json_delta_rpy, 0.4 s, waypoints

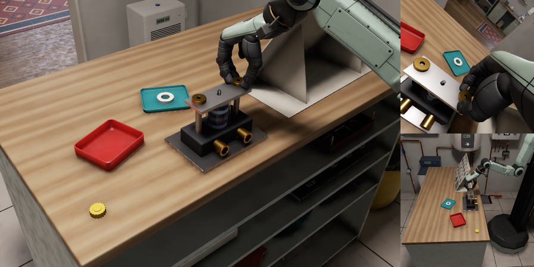R 602 -24 147, -1 -1 -100, 98 -18 0, 19, tips 20 36 148, 31 74 150, 8 75 150, -13 50 69. Camera 208 685 628, 45 -64 -62, -81 -58 2

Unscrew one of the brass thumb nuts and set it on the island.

{"arm": {"position": {"x": 0.7, "y": -0.9, "z": 1.0}, "rotation": {"roll": 0.1, "pitch": -0.2, "yaw": 30.1}, "grip": 0.04, "thumb": {"thumb_x": 1.3, "thumb_y": 26.9, "thumb_z": -9.9}, "index": {"index_x": -2.1, "index_y": -12.4, "index_z": -4.0}, "middle": {"middle_x": -0.7, "middle_y": -14.0, "middle_z": -6.0}, "ring": {"ring_x": 0.0, "ring_y": 0.6, "ring_z": -0.9}}}
